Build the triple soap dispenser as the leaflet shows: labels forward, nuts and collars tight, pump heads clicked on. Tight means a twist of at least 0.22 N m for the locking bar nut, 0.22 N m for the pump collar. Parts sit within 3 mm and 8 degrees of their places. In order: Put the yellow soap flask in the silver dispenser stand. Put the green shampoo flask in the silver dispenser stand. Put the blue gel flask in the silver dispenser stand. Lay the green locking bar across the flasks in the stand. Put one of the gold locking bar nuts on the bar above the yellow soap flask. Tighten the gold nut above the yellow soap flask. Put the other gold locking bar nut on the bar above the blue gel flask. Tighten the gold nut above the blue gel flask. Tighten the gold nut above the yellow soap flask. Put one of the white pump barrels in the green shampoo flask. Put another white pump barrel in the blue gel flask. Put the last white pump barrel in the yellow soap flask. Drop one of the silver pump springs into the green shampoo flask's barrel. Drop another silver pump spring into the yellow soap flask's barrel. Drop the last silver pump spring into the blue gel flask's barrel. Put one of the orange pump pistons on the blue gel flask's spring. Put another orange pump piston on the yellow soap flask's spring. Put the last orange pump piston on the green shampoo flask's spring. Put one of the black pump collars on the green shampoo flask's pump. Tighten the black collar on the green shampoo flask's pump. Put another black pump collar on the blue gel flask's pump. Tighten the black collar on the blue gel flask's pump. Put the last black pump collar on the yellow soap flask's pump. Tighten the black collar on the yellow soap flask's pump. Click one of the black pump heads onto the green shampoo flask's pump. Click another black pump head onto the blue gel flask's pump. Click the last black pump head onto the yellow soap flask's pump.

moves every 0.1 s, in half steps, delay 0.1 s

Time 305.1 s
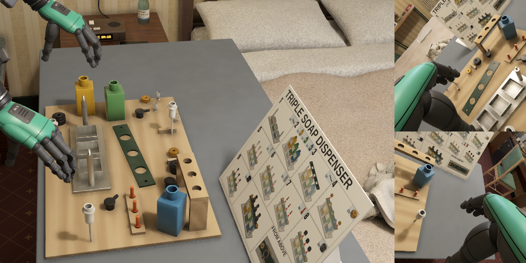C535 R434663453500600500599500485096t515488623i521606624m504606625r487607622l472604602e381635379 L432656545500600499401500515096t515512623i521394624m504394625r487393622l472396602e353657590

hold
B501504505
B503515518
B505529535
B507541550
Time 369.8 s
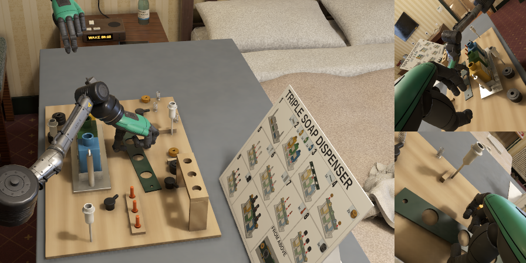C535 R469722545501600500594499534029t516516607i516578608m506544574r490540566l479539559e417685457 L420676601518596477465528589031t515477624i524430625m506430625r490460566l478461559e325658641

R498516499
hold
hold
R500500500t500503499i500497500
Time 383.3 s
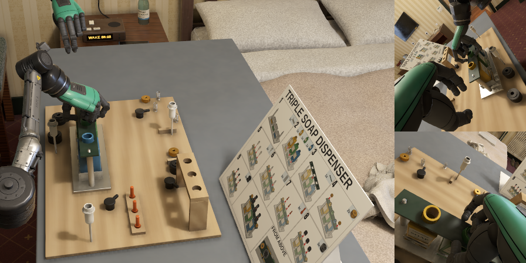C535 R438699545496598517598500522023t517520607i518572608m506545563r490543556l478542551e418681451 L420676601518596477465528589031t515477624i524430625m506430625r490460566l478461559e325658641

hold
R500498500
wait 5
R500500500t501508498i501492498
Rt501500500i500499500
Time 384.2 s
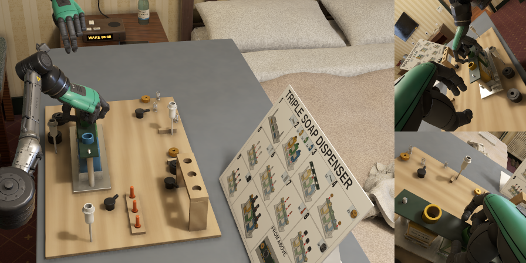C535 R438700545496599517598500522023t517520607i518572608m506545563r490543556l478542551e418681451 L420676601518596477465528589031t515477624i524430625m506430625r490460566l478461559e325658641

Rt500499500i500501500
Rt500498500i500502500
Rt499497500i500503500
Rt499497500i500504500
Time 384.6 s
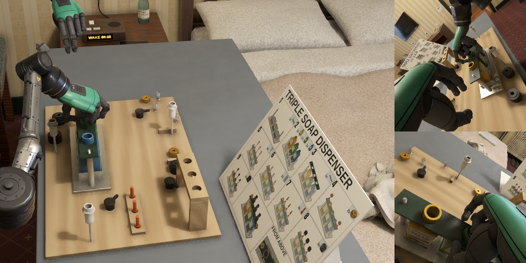C535 R438700545496599517598500522025t518519607i518573608m506545563r490543556l478542551e418681451 L420676601518596477465528589031t515477624i524430625m506430625r490460566l478461559e325658641

Rt499497501i500504500
Rt499498500
hold
Rt500499500
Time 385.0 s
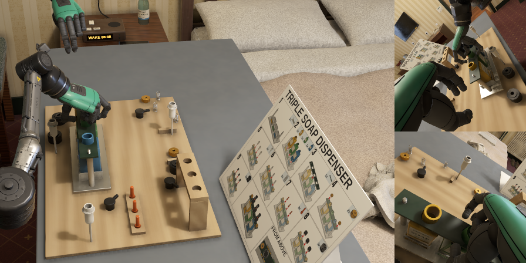C535 R438700545496599517598500522031t516516608i518578608m506545563r490543556l478542551e418681451 L420676601518596477465528589031t515477624i524430625m506430625r490460566l478461559e325658641

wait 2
R499490497t500504499i499495500m500498511r500497510l501497509 L504502500500492500500t500504500i500496500m500496500
R500480491500496500500 L511506501502484501500
R502472479499488497500t500504499 L518514500503472504500t500503500
R504466462498478495500i500499499 L527520500503458504500
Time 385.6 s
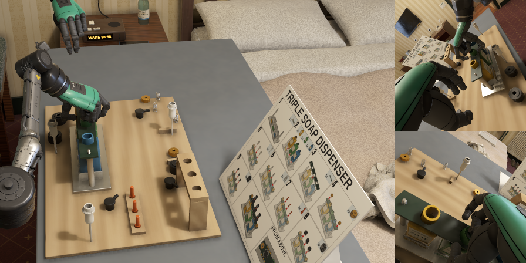C535 R438698545496599517597500523026t516518607i517574608m507543572r490540564l479539558e418680451 L421677602519596478460528587037t515479624i524427625m506427625r490460566l478461559e324659641

R506462440497466492500t500503499i500497498l500500499 L533524501503446504500
R509462421497456489500t500501500i500499500l500501500 L539526502504440505500
R510466406496448487500t500501500i500498500 L542528501504436506500
R511468400498444483500t500504499i500495499m500500498r500501498l500501498 L544530502504434506500
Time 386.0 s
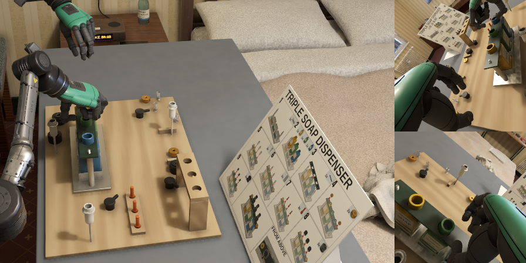C535 R440691533498599514589495544021t516521606i517571607m506543574r490540566l479539559e415678437 L428682603521597488430524568039t515480624i524426625m506426625r490460566l478461559e322659641

R511470395499442484500t500501500i500501500m500500501r501500500l501500500e433486380 L544530502502434505500
R512472394501440485500t500499500r500500501l500499500 L546530503502434505500
R512472394503440486500 L547528504501434507500
R512472394506440485500 L547530504499434506500e562490494
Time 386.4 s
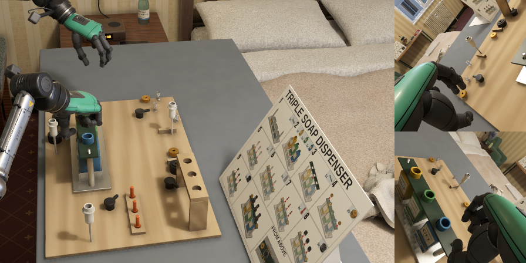C535 R442684511505599513562487577020t516522606i517571607m506543574r490540566l479539559e402676413 L437689603519598499406519528039t515480624i524426625m506426625r490460566l478461559e326659641

R514472395507442486500 L546530506499434506500e568488490
R515474397509442487500 L546528506500434504500e578488484
R512480407510448489500 L548532507499434506500
R512482421508456493500 L550530508497434505500
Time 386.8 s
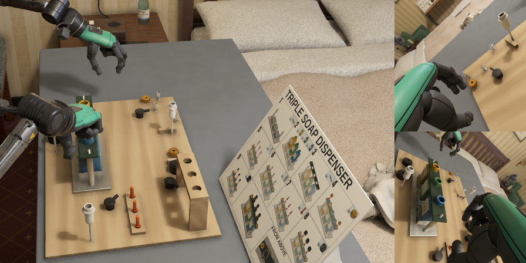C535 R445679490509597521523478595021t516521606i517572607m506543575r490540566l478539559e388672399 L446695605513599505403514482039t515480624i524426625m506426625r490460566l478461559e340657639

R509490444506468496500 L547532509497434505500
R505498464504478497500 L546530510497432505500
R503500481 L545530509495432504500
R501500494 L545530509495434502500e581504447
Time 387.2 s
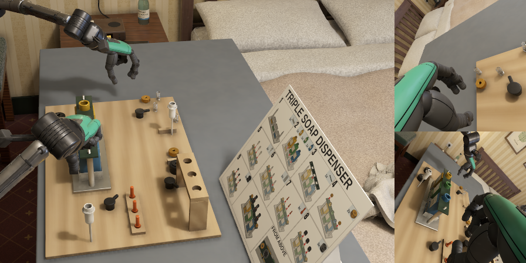C535 R446676477508596528498472596021t516521606i517572607m506543575r490540566l478539559e385672398 L456702606506600506422508439039t515480624i524426625m506426625r490460566l478461559e359657632

L545532509495434502500e581504438
L545530509495436502500e578508432
L538526509495442502500
L530522507496452500500
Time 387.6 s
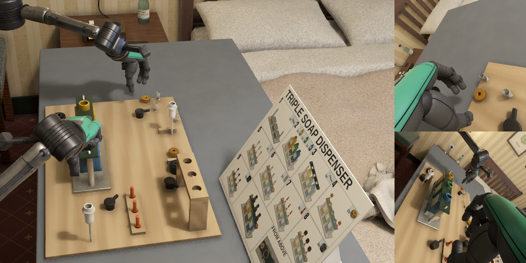C535 R447676476508596528496473596021t516521606i517572607m506543575r490540566l478539559e386672398 L466709608502600503459503409039t515480624i524426625m506426625r490460566l478461559e375659620

L522516505498466499500
L514510503500478500500
L506504501500488500500
L502500501
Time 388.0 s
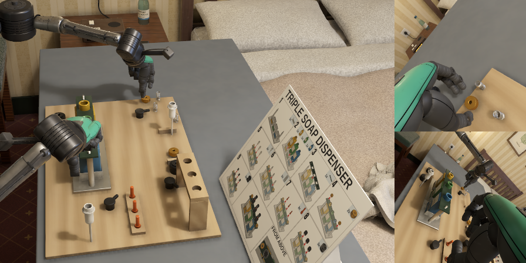C535 R447676476507596528497473596021t516521606i517572607m506543575r490540566l478539559e386672398 L471713609501600501485501401039t515480624i524426625m506426625r490460566l478461559e384661609

hold
hold
L500506500t500499500i500502500m500501500
L501516498
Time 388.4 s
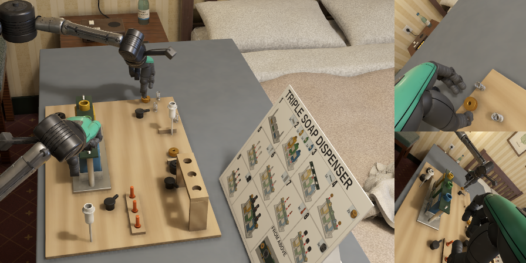C535 R447676476507596528497473596021t516521606i517572607m506543575r490540566l478539559e386672398 L472713609501600501487501401039t515480624i524426625m506426625r490460566l478461559e385661609

L501528498i500501500
L501532498m500501500
L500526500
L500516500
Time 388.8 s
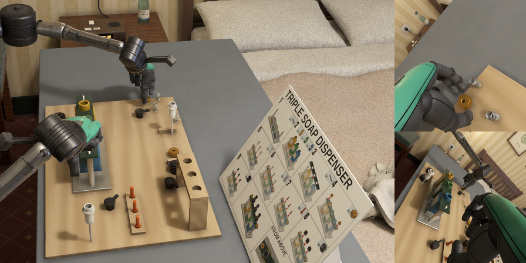C535 R447676476507596528497473596021t516521606i517572607m506543575r490540566l478539559e386672398 L472719609501600501486501401036t515479624i524428625m506427625r490460566l478461559e385664608

hold
hold
Lt500497500i500502500m500503500
Lt500495500i500505500m500505500
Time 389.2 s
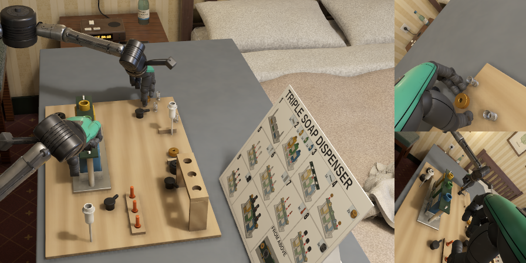C535 R447676476507596528497473596021t516521606i517572607m506543575r490540566l478539559e386672398 L472720609501600501486501401036t515479624i524428625m506428625r490460566l478461559e385665608

Lt500495500m500505500
Lt500495500i500505500m500505500
Lt500496500i500505500m500505500
Lt500496500i500505500m500506500
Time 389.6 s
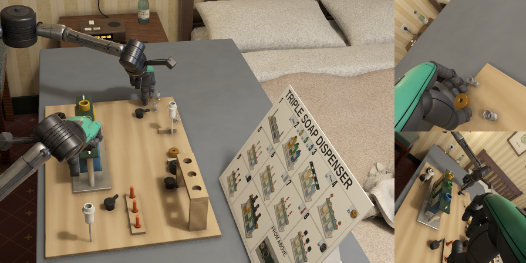C535 R447676476507596528497473596021t516521606i517572607m506543575r490540566l478539559e386672398 L472720609501600501487501401024t515473624i524434625m506434626r490460566l478461559e385665608

Lt500496500i500505500m500503500
Lt500501500i500505500m500500499
Li500505500
Lt500498499i500501500m500502499
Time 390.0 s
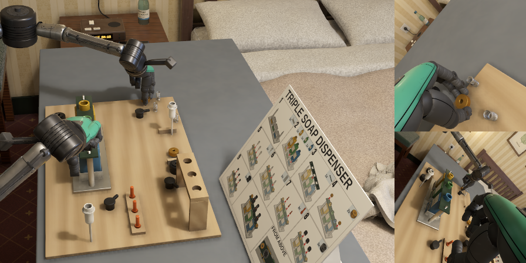C535 R447676476507596528497473596021t516521606i517572607m506543575r490540566l478539559e386672398 L472720609501600501486501401020t515472625i524439626m506436626r490460566l478461559e385665608

Lt500492498i500501499m500504499r500500499
Lt501488498i499502499m500505499r500500497l501500497
Lt501490498i499503499
Lm500505498r500500497
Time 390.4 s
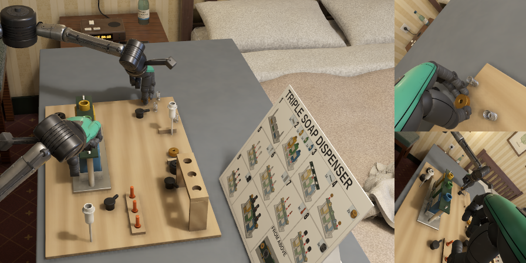C535 R447676476507596528497473596021t516521606i517572607m506543575r490540566l478539559e386672398 L472720609501600501486501401017t515470624i524440625m506436626r490460564l479461558e385665608

Lt500492498m500506498r500500497l501499498
Li499504499r500500497l501499498
hold
Lt500491498r500500497l500500498
L496490498l500500498
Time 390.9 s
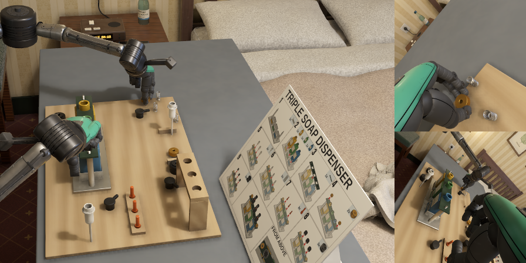C535 R447676476507596528497473596021t516521606i517572607m506543575r490540566l478539559e386672398 L472720609501600501486501401017t516470624i523440625m506437625r490460560l479460554e385665608

L492480494500496500500r500499497l500500498
L482466482500488500500t500490497l500499498
L469458468500480500500e499478502
L455450452500472500500t500489497i500504498m500507497r499499499e500474500
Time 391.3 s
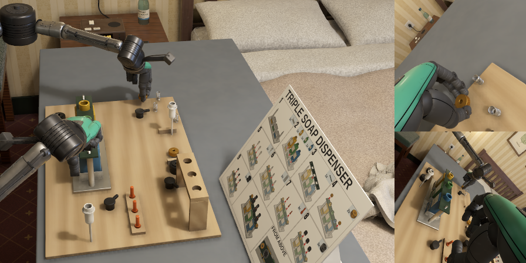C535 R447676477507596528497473596021t516521606i517572607m506543575r490540566l478539559e386672398 L469715607501600501492501400017t516470624i523440625m506436626r491459557l479459552e385663608

L443446441500464500500t500489497i500505498l500499499e502470496
L435444433499458502500r499498499e503456490
L431446429499456502500i499504499e505432482
L432446427499456502500m499507497e499410475
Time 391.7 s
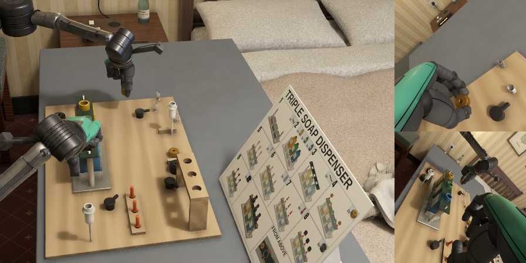C535 R447676476507596528497473596021t516521606i517572607m506543575r490540566l478539559e386672398 L457704594502600501519501402016t516470624i524440625m507437625r490458556l478458551e385656608

L431446429499454502500e494402468
Re500498500 L430450430499454502500e491406461
L431454433499454502500e489418461
L438466441498460504500e491444469
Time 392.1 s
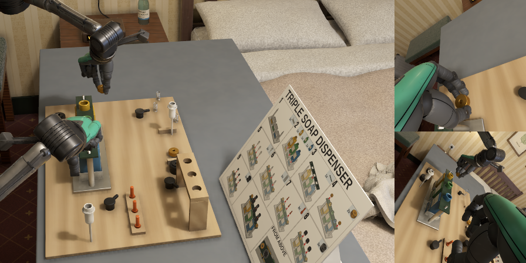C535 R447676476507596528497473596021t516521606i517572607m506543575r490540566l478539559e386672398 L442694580502600502549501413016t516470624i524440625m506437625r490457556l478458551e384637602

L451478450498468504500e493466478
L467490467499478502500e494472481
L481498481499488502500e494478486
L491498491499494502500e497486489
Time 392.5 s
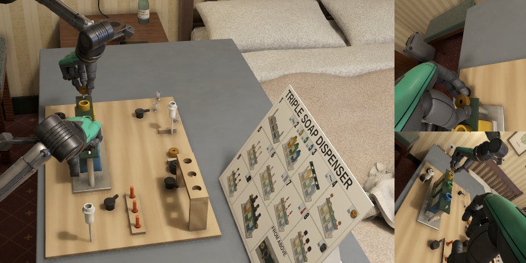C535 R447676476507596528497473596021t516521606i517572607m506543575r490540566l478539559e386673398 L433690571501600502566501425016t516470624i524440625m506437625r490457556l478458551e382628597

Le501496494
hold
hold
hold
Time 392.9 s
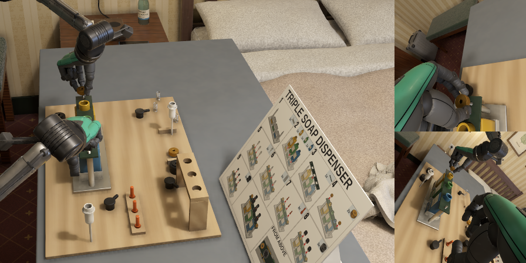C535 R447676476507596528497473596021t516521606i517572607m506543575r490540566l478539559e386672398 L432690570500600502567501426016t516470624i524440625m506437625r490457556l478458551e381626596

L501504503498500504500
L504506506497500505500e501498494
L502510505e500494491
L501510503e498490490
L500510500e499494493
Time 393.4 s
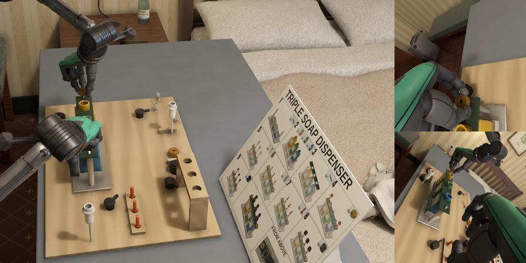C535 R447676476507596528497473596021t516521606i517572607m506543575r490540566l478539559e386672398 L433692571498600501567502426016t516470624i524440625m506437625r490457556l478458551e382626595

L498498499e500504504
L497494501e499504506
Lt499489497
hold
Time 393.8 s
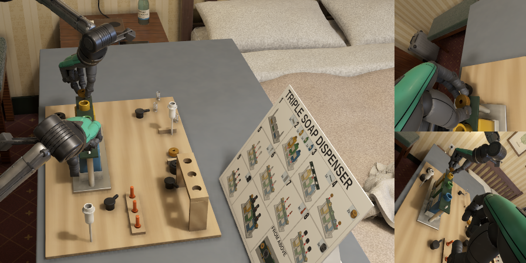C535 R447676476507596528497473596021t516521606i517572607m506543575r490540566l478539559e386673398 L433692571498600501567502426016t516470624i524441625m506437625r490457556l478458551e382626594

hold
hold
L499492502
L499486502e494488495
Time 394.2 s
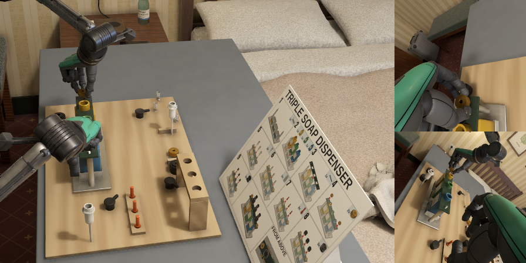C535 R447676476507596528497473596021t516521606i517572607m506543575r490540566l478539559e386672398 L433692571498600501567502426016t515470624i524441625m506437625r490457556l478458551e382626594

Le495488493
hold
L500498500
hold
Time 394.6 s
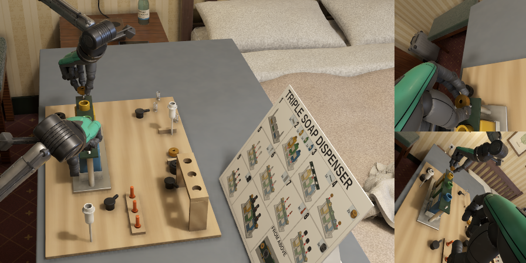C535 R447676476507596528497473596021t516521606i517572607m506543575r490540566l478539559e386673398 L433691571498600501567502426016t515470624i524441625m506437625r490457556l478458551e381624593

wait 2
L500502500
L501506498503500499500e500494491
L500508500504500497500e499490488
L500506500e497488487
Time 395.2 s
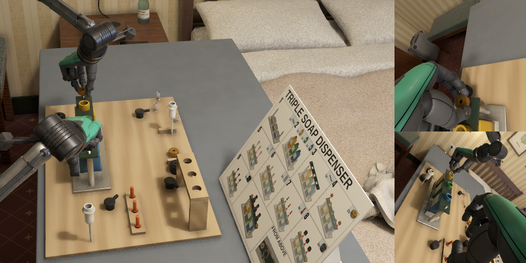C535 R447676477507596528497473596021t516521606i517572607m506543575r490540566l478539559e386673398 L433692571498600502567503426016t515470624i524441625m506437625r490457556l478458551e381624593

L498508499
L500508500
L499508502
L499504502
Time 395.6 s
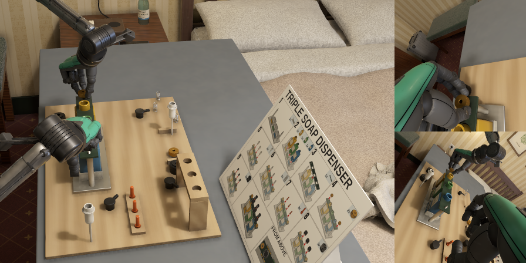C535 R447676476507596528497473596021t516521606i517572607m506543575r490540566l478539559e386673398 L433693571499600502567502426016t515470624i524441625m506437625r490457556l478458551e381623591

hold
hold
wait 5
L499498502500524500500t501487496m500508497
L500498500500550500500t501485496
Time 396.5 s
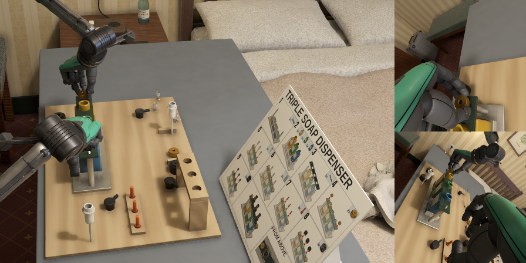C535 R447676476507596528497473596021t516521606i517572607m506543575r490540566l478539559e386673398 L433694571499600502567502426016t514471624i524442625m506437625r490457556l478458551e381623591

L500500500501576498500
L501500498499594497500i499503499e465472529
L499500497498604499500t499486496
L499500497500608500500t498486496e453492561
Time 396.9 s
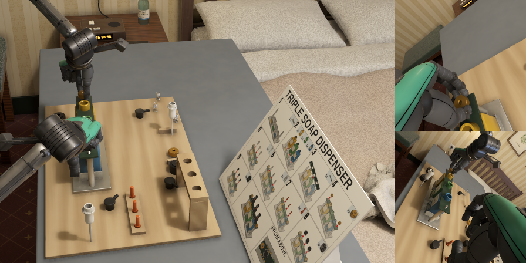C535 R447676476507596528497472596021t516521606i517572607m506543575r490540566l478539559e386672398 L434694571501600502523502403015t516470624i523442625m506438625r490457556l478458551e376619595

L499500497501606498500e451512578
L499500497501606498500e450534593
L496500498501606498500
L496500498498606499500
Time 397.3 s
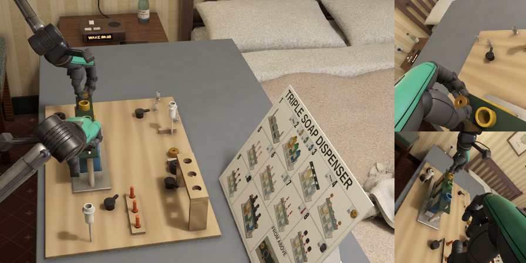C535 R447676476507596528497472596021t516521606i517572607m506543575r490540566l478539559e386673398 L434694570502600501448502415015t516470624i523441625m506438625r490457556l478458551e366621611

L496500498498606499500
L497500501499606497500e424554573
L497500501499604497500
L496500503498602499500t496486496
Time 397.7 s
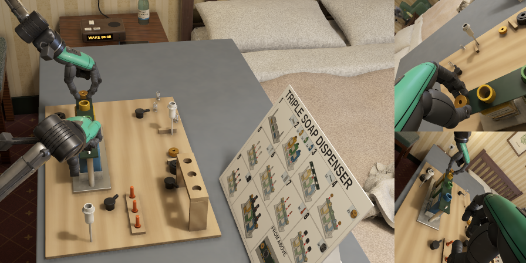C535 R447676476507596528497473596021t516521606i517572607m506543575r490540566l478539559e386672398 L433694569502600500403502476015t516470624i523441625m506438625r490457556l478458551e352630628

L496500503498596499500
L498500504498590499500
L500500504498582499500
L500500504498570499500
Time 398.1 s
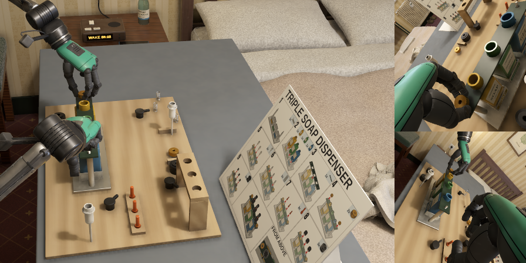C535 R447676476507596528497473596021t516521606i517572607m506543575r490540566l478539559e386672398 L432694569501600499411502545015t515470624i523441625m506437625r490457556l478458551e344641635

L500500504496548498500
L501500503498524499500
Lm500509496
L504498502499500502500
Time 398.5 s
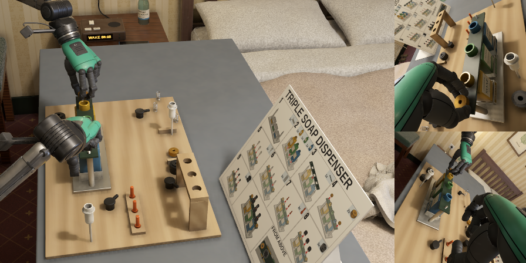C535 R447676476507596528497473596021t516521606i517572607m506543575r490540566l478539559e386672398 L431694569502600498433503574015t515470624i523441625m506437625r490457556l478458551e345645636

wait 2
Lt498493498i500502499m500505498
Lt500499500i500500501m500500501
Lt500501500i500499500m500499500
L502500501t500501500i500498500m500498500
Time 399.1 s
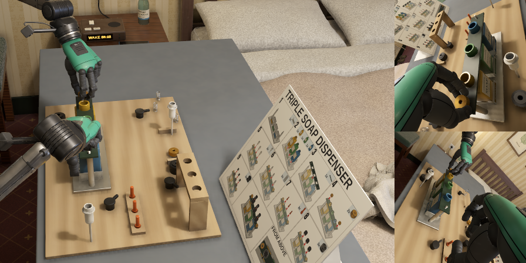C535 R447676476508596528497473596021t516521606i517572607m506543575r490540566l478539559e386672398 L432693569501600498433503574018t516471625i524440626m506436626r490457556l478458551e346645635

Lt499502499i500498499m500498499
Lt499502500i500497500m500497500
Lt499504500i500494500m500497500r500500503l500501503
Lt499503500r500501504
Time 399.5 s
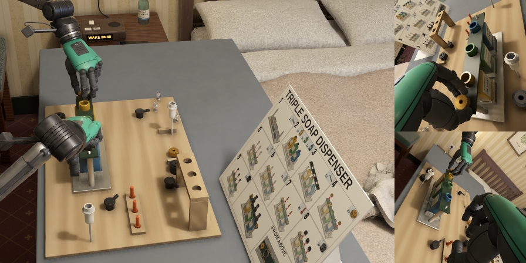C535 R447676476507596528497473596021t516521606i517572607m506543575r490540566l478539559e386672398 L432694569501600497433503574023t516474624i524437625m506433625r490457556l478458551e346645635

Lt499501500i500496500r500502507l501502506
Ll500501503
L499496502500488500500t500499500r500500503
L499492502500464500500r500500502l500500502
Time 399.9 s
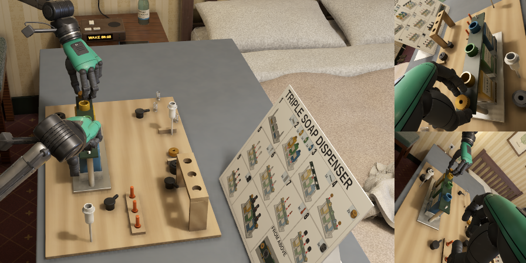C535 R447676476507596528497473596021t516521606i517572607m506543575r490540566l478539559e386672398 L432694569501600497432502573028t515475625i524432625m506432625r490460563l478460556e346645635

L500490500500440500500r500500502
L500492500501422503500
L502496501501410503500r500500502l501500501
L503498499502402501500l501500501e531470480
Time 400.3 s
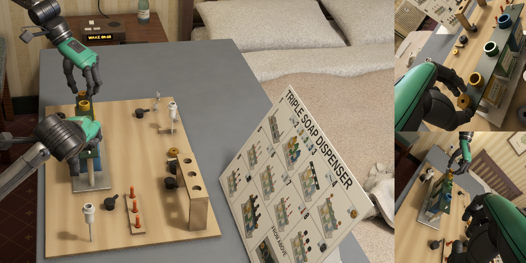C535 R446676476507596528497473596021t516521606i517572607m506543575r490540566l478539559e386672398 L432692569501600498406501535028t515475624i524432625m506432625r490459565l478460558e343642635

L503498499502396501500
L503498499501394503500l500501501
L503498499501394503500e574448439
L502500501501392503500
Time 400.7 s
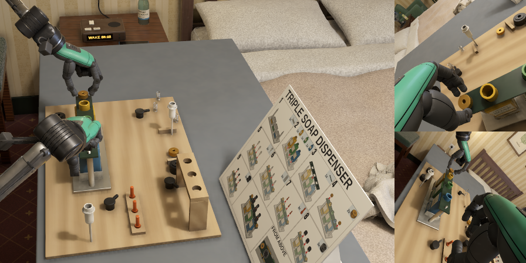C535 R447676476507596527497473596021t516521606i517572607m506543575r490540566l478539559e386673398 L432692569501600498408500462028t515475624i524432625m506432625r490459566l479461559e352634629

L502500501501392503500e576460422
L500502500501394503500e567462418
L500502500503394504500
L500500500503394504500e560490423
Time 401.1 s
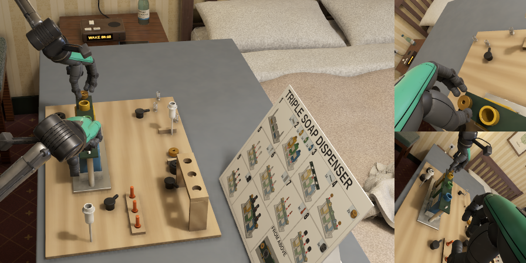C535 R447676476507596527497473596021t516521606i517572607m506543575r490540566l478539559e386673398 L433692570502600499461500408028t515475624i524432625m506432625r490459566l478461560e367625614

L497502501503394504500e547488425
L497502501501394503500e538486427
L498504499499400502500e529488434
L500506500499416502500
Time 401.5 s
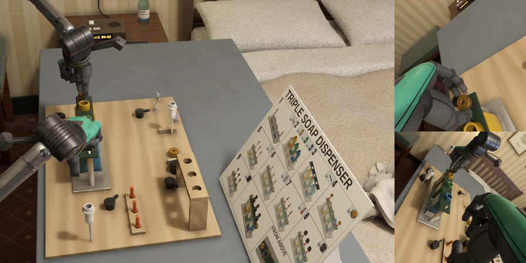C535 R447676476507596527497473596021t516521606i517572607m506543575r490540566l478539559e386673398 L433693570501600501537501407028t515475624i524432625m506432625r490459566l478461560e377623599

L500508500500440500500t500496500i500503500m500504500
L499506502499470502500t500495500i500504500m500505500
Lt500495500i500504500m500505500
L498500499500500500500t500495500i500504500m500501500
